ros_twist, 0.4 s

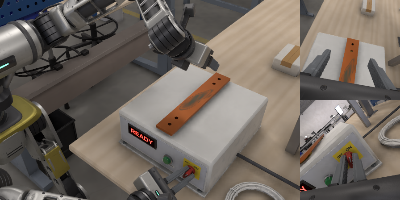R 610 155 76, 15 98 -10, 88 -18 -43, 12. L 497 360 254, 0 74 -67, 100 0 0, 80. Camera 849 -278 725, -48 59 -65, 77 63 0

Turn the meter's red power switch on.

right_twist: {linear: {x: -0.002, y: 0.001, z: 0.000}, angular: {x: 0.14, y: 0.72, z: -0.08}}
right_gripper: {position: 0.000}
left_twist: {linear: {x: 0.000, y: 0.000, z: 0.000}, angular: {x: 0.00, y: 0.00, z: 0.00}}
left_gripper: {position: 0.080}
